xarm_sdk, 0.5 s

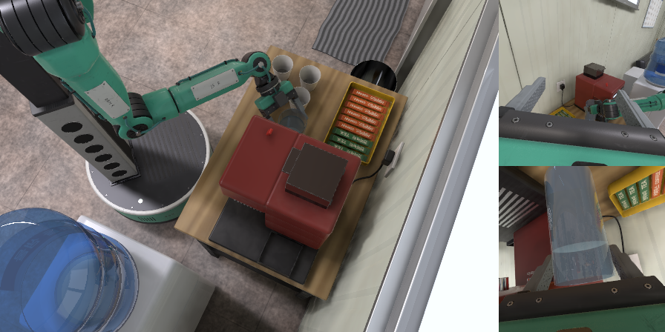R 527 -366 171, 26 -76 -60, 95 31 2, 83. L 651 29 566, -8 -99 -7, -99 9 -11, 110. Camera 273 -838 1348, 7 32 -95, 94 -34 -4
right.set_servo_cartesian([526.5, -366.1, 170.7, 178.1, 53.0, 106.5])
right.set_gripper_position(645)
left.set_servo_cartesian([650.6, 28.8, 566.1, -122.7, -82.4, -152.4])
left.set_gripper_position(850)

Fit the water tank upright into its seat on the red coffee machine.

right.set_servo_cartesian([456.8, -286.9, 187.8, 178.2, 53.3, 108.2])
right.set_gripper_position(566)
left.set_servo_cartesian([649.6, 29.9, 566.5, -122.2, -82.4, -152.8])
